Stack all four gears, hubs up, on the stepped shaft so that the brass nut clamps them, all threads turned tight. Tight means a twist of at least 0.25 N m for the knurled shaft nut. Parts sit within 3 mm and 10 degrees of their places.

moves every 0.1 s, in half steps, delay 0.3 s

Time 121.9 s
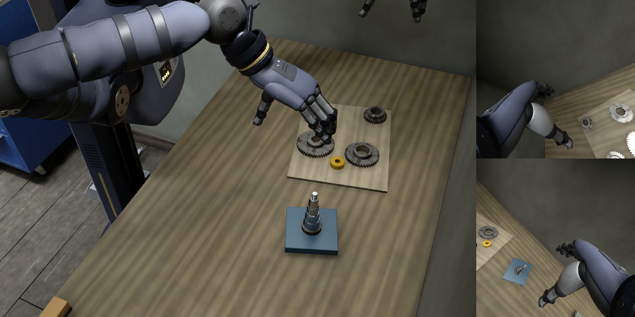C545 R516632400500600500597500476096t515488623i521606624m504606625r487607622l472604602e417586375 L579637495500600500403500524096t515512623i521394624m504394625r487393622l472396602e529627567

hold
B498500495
B494500483
B489500466
R494498497 L494496497 B484501451
L494496495 B479501439
B476501432
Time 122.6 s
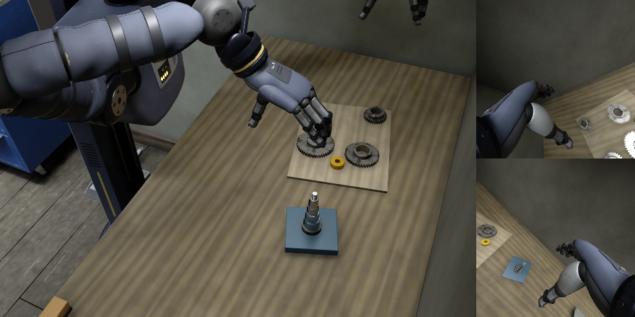C545 R512632398500600500596500473096t515488623i521606624m504606625r487607622l472604602e414586375 L578638491500600500404500527096t515512623i521394624m504394625r487393622l472396602e530627566

R496498500 L498498500 B476502429
B477502431
R500500502 B479501439
B482501451
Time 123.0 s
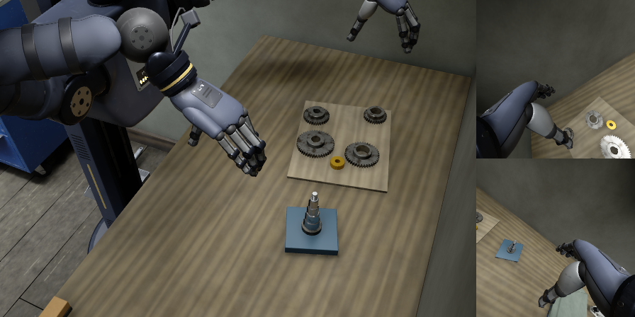C545 R483632386500600500590500456096t515488623i521606624m504606625r487607622l472604602e386586381 L565637465500600500410500544096t515512623i521394624m504394625r487393622l472396602e532627549

B487501464
R504500502 B493500480
L504502502
R508502499 L506504503
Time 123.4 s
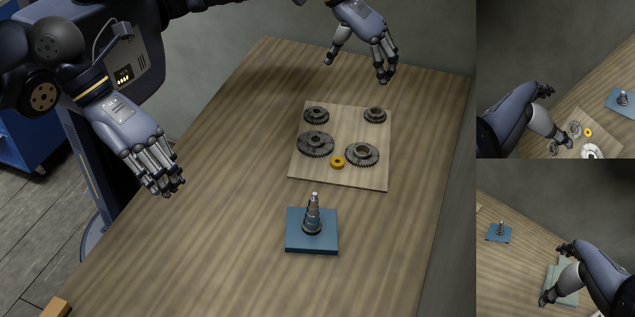C545 R455632379500600500581500441096t515488623i521606624m504606625r487607622l472604602e357586392 L549637443500600500419500559096t515512623i521394624m504394625r487393622l472396602e531627530

hold
hold
hold
hold
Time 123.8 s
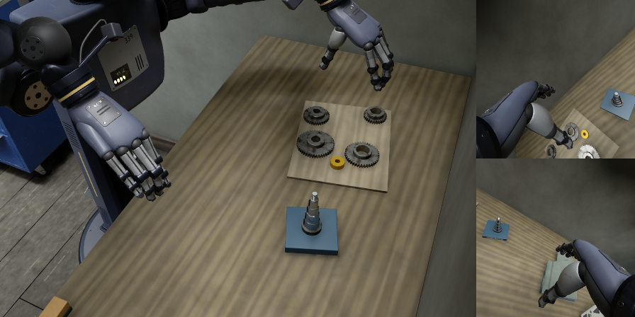C545 R453632379500600500580500440096t515488623i521606624m504606625r487607622l472604602e352586395 L548638441500600500420500560096t515512623i521394624m504394625r487393622l472396602e531627527

hold
R502500502
hold
hold
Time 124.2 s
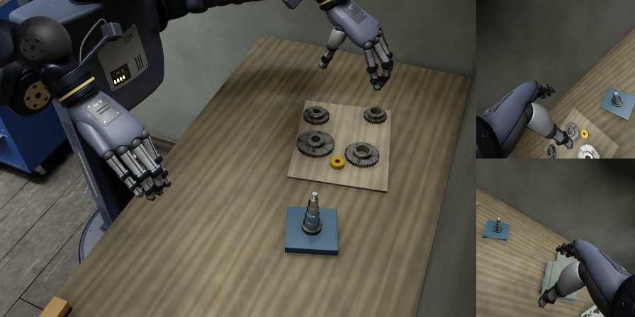C545 R452632379500600500580500440096t515488623i521606624m504606625r487607622l472604602e352586394 L547637441500600500420500560096t515512623i521394624m504394625r487393622l472396602e531627527

hold
Lr500502500
Li501500500m501500500r500520501l501508504
Li502500500r501551487l503537506
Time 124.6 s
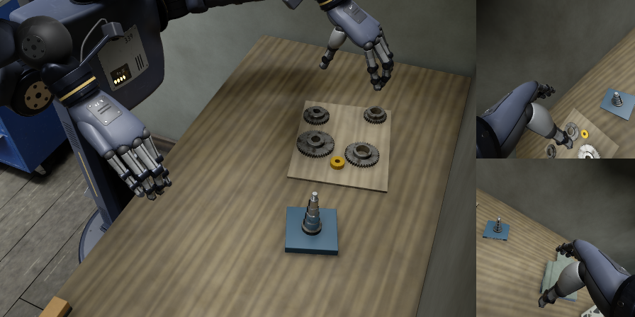C545 R453632379500600500580500440096t515488623i521606624m504606625r487607622l472604602e352586395 L548637441500600500420500560096t515512623i521394624m504394625r487393622l472396602e531627527

Li502500500m502500500r502561457l507561486
Lr502539448l506551460
Lr502513465l504524457
Lr501501488l500503472
Ll500500492
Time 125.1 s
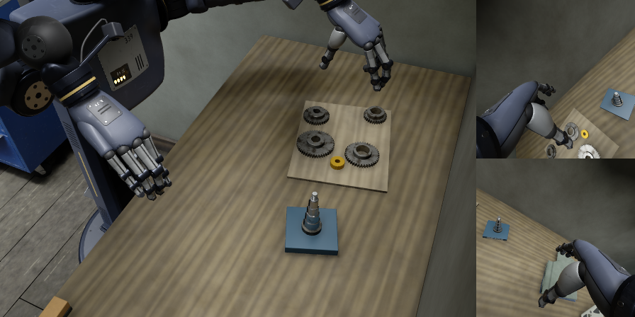C545 R453632379500600500580500440096t515488623i521606624m504606625r487607622l472604602e352586395 L548638441500600500420500560096t515512623i523395624m505394625r489448605l475438606e531627527

L500504502t500496501i500507501m500504500r500500496l500500496
L507520507t500488501i500515501m500512500
L515540515i501514500m500512500
L524564526t500487500i501511500m500512500
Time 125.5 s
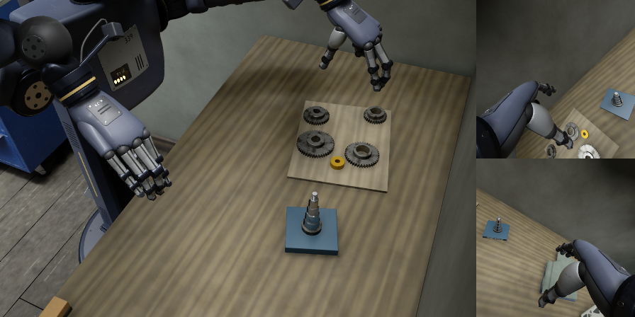C545 R453632379500600500580500440096t515488623i521606624m504606625r487607622l472604602e352586395 L548638441500600500420500560096t515512623i523394624m506394625r490460570l479461562e531627527

L531582532500502500500t500488500m500512500
L533594535t500494500i500505500m500505500
L535596535t500496500m500505500
L535596535500502500500t500490500i499505500m500504500r500499499l500499499e498542554
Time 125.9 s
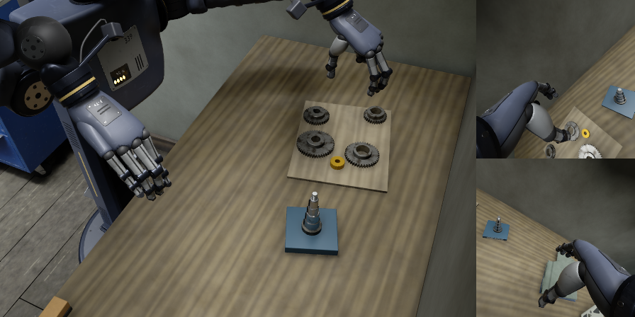C545 R453632379500600500580500440096t515488623i521606624m504606625r487607622l472604602e352586395 L550645444500600500420500560075t515499624i524411625m506407625r490460566l479461560e532632532

L535596535t500498500i500501500m500502500r500499500l500499500
L533598537i500499500
L533598535
L531598534500502500500
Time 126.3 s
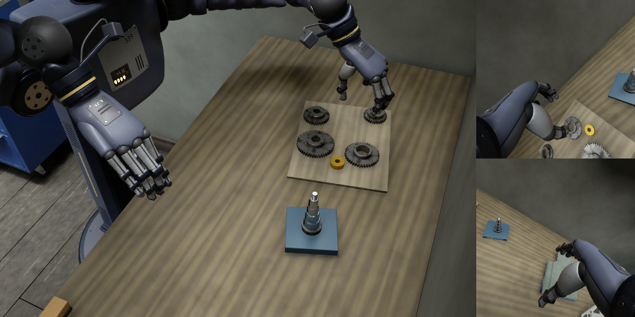C545 R453632379500600500580500440096t515488623i521606624m504606625r487607622l472604602e352586395 L558666451500600500421500562058t515489624i524417625m506416625r490460566l478461560e533643543

L528596528
L520588518
L509576509e491524515
L502558504e495514506
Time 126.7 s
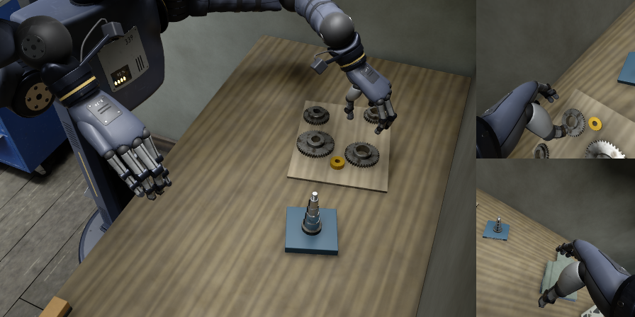C545 R453632379500600500580500440096t515488623i521606624m504606625r487607622l472604602e352586395 L565686459500600500422500562059t515490624i524416625m506416625r490459566l478460560e531652552

L500542502
L500522500
L500506500
hold
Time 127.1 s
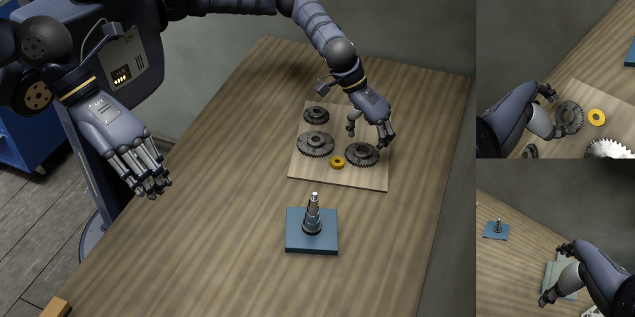C545 R453632379500600500580500440096t515488623i521606624m504606625r487607622l472604602e352586395 L567703461500600500422500563059t515490624i524416625m506416625r490459566l478460560e529658555

L500498500500502500500
L500500500
hold
L500502500t500496500i500504500m500504500
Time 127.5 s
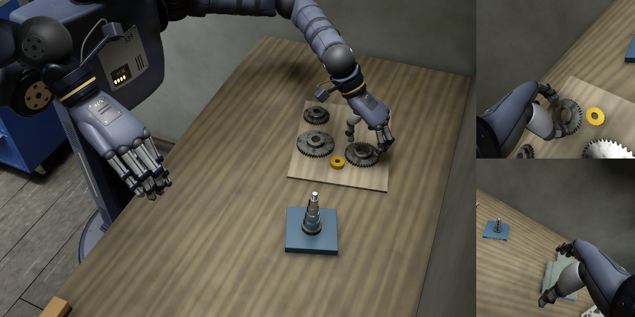C545 R453632379500600500580500440096t515488623i521606624m504606625r487607622l472604602e352586395 L568706462500600500422500563059t515490624i524416625m506416625r490459566l478460560e529659556

L500514500t500495500i500505500m500505500
L500528500t500495500i500505500m500505500
L500528500t500496500i500505500m500505500
L500518500t500496500i500505500m500505500
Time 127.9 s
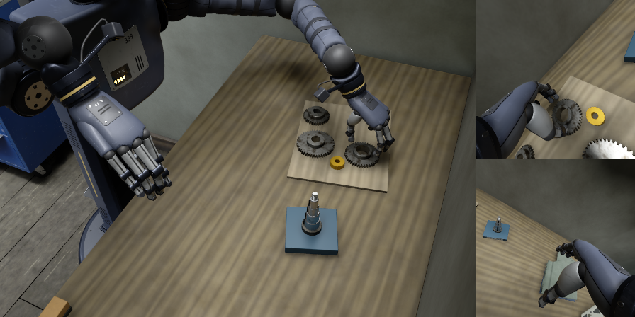C545 R453632379500600500580500440096t515488623i521606624m504606625r487607622l472604602e352586395 L568706462500600500423500563057t515489624i524417625m506417625r490459566l478460560e529659556

L500508500t500501500i500505500m500505500
Li500505500m500505500
Li500505500m500505500
Li500505500m501500500
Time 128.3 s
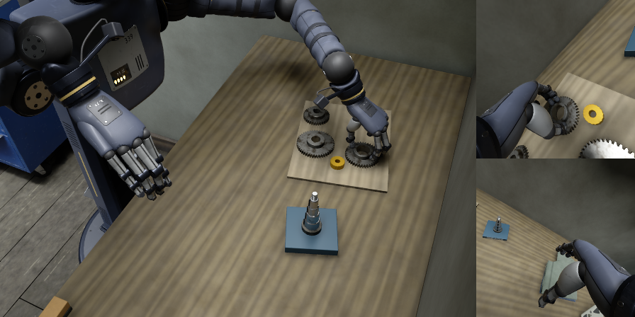C545 R453632379500600500580500440096t515488623i521606624m504606625r487607622l472604602e352586395 L568711462500600500423500563044t515484624i524425625m506425625r490459566l478460560e528661555

Li500505500m500499500
Lt500489499i499503499m500504499r500500499l501500499
Lt501479497i499507498m500510497r500500497l501500497
Lt502472494i498511497m500513496
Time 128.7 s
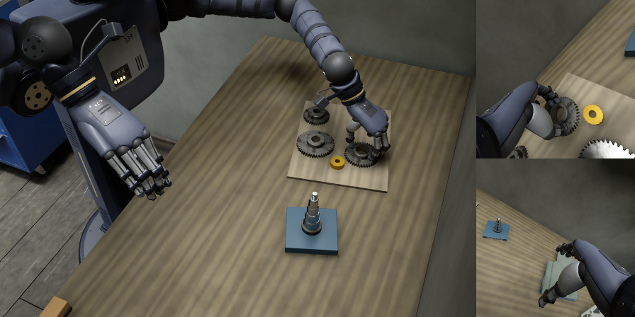C545 R453632379500600500580500440096t515488623i521606624m504606625r487607622l472604602e352586395 L568711461500600500423500563043t515487624i524429626m506428625r490459566l478460560e528661555

Li499512497r500500497l500500497
L500498500t502473494i499514497m499514496r500500497
L500484500l500500498
L500468500500504500500r500500497l501499498
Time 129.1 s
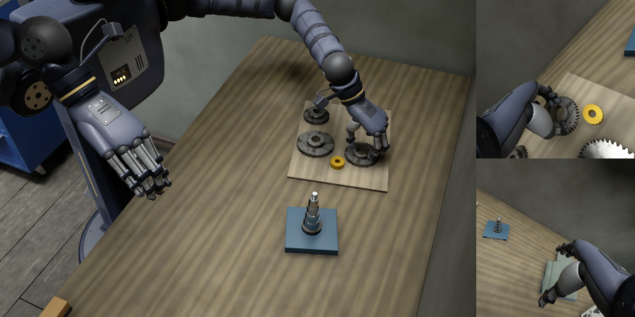C545 R453632379500600500580500440096t515488623i521606624m504606625r487607622l472604602e352586395 L568711462500600500423500563039t515483624i524430625m507429625r490459563l479460557e528661555

L500442496498514500500
L493422491498524500500r500500497l500499498
L484414477500530500500
L473416464500534498500m500513495r499499498l500500498
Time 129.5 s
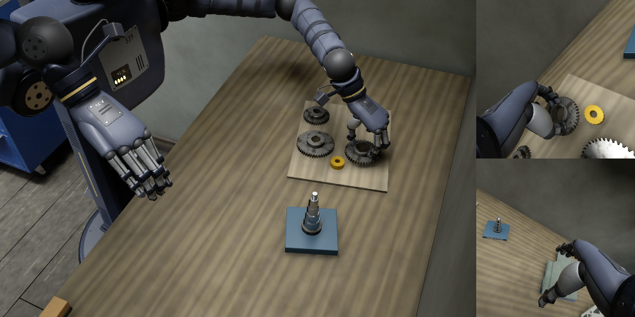C545 R453632379500600500580500440096t515488623i521606624m504606625r487607622l472604602e352586395 L568708462500600501424499565039t515484624i524431626m506430626r491460560l479460554e529660556

L462430447500536500500e511472465
L455442435500536500500
L450452430500536500500r500499499l500499499
L448456428500536500500
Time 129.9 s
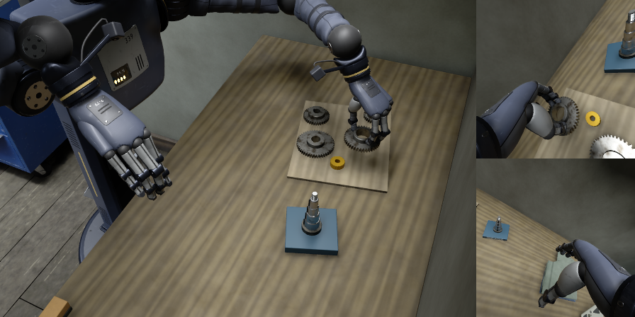C545 R453632379500600500580500440096t515488623i521606624m504606625r487607622l472604602e352586395 L564691456500600500441500580039t515484624i525431626m506430626r490459557l479459552e530655554

L448458428500536500500
L448458428500536500500
L448462428500534500500
L446464426498534500500e494484430
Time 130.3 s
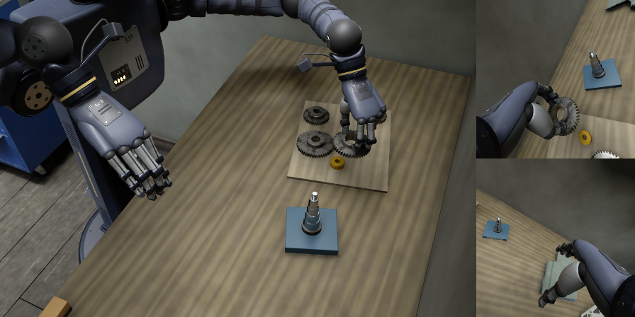C545 R453632379500600500580500440096t515488623i521606624m504606625r487607622l472604602e352586395 L555683443500600500461500592039t515484624i525431626m507430626r490458556l478458551e532651542

L446470424498536500500e490484427
L446476424498536500500t503472493r500499499e486488423
L448488428500532500500e482494423
L453494436500528500500e480492431
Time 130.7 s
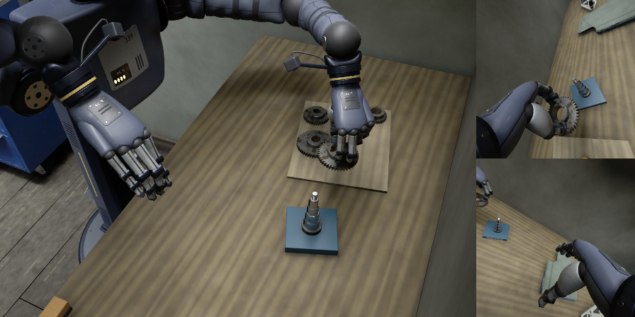C545 R453632379500600500580500440096t515488623i521606624m504606625r487607622l472604602e352585395 L542674425500600500489500599039t515484624i525431626m507430626r490458556l478458551e532648527

L462502449500524500500
L471506462500520500500
L482512477500512500500
L491512491
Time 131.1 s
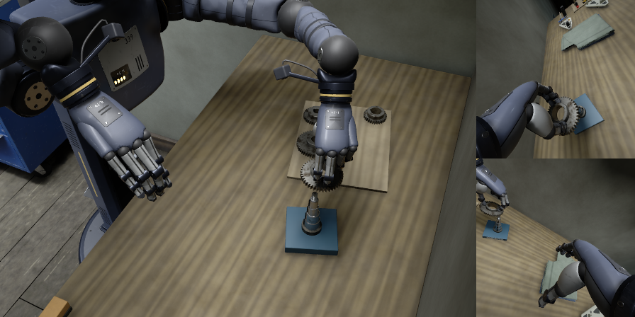C545 R453632379500600500580500440096t515488623i521606624m504606625r487607622l472604602e352586395 L532673410500600500513500599038t516483624i525430626m507430626r490457556l478458551e528646511

L498508498
hold
hold
hold
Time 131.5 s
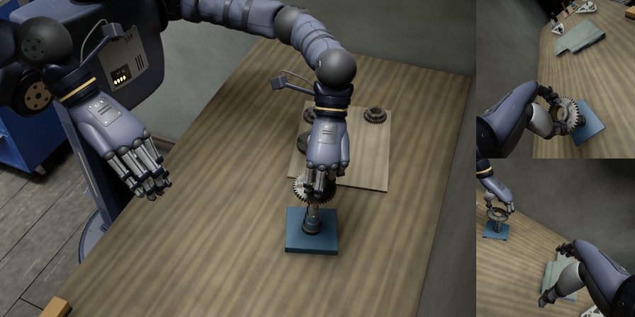C545 R453632379500600500580500440096t515488623i521606624m504606625r487607622l472604602e352586395 L529676406500600500520500598038t516483624i525430626m507430626r490457556l478458551e525647505

hold
hold
L498494502
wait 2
L500496502
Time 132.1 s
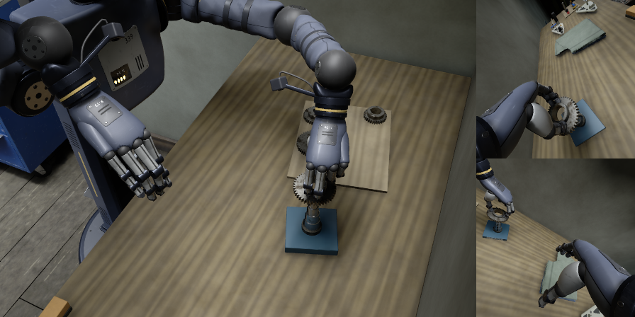C545 R453632379500600500580500440096t515488623i521606624m504606625r487607622l472604602e352586395 L529676406500600500520500598038t516483624i525430626m507430626r490457556l478458551e525648505

hold
L500496500500502500500
L498502496500502498500
L498510494
L498528496498500498500
L500544498
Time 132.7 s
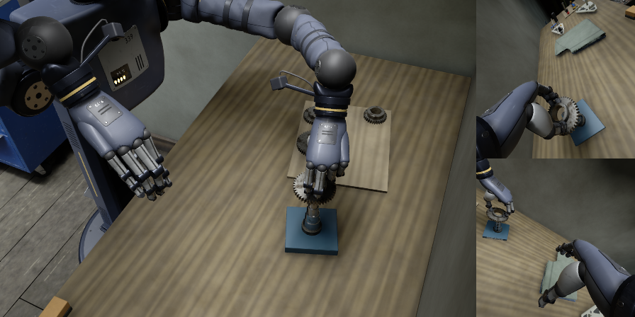C545 R453632379500600500580500440096t515488623i521606624m504606625r487607622l472604602e352586395 L529676406500600500520500598038t516483624i525430626m507430626r490457556l478458551e525647505

L500558502
L500562502
L498558502
L498550500
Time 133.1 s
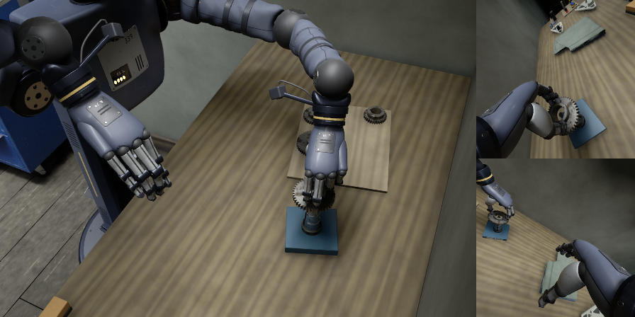C545 R453632379500600500580500440096t515488623i521606624m504606625r487607622l472604602e352586395 L528682405501600499521500598038t516483624i525430626m507430626r490457556l478458551e525651505

L498536500e498514502
L500524500e498508504
L500516502e500504502
L498516502
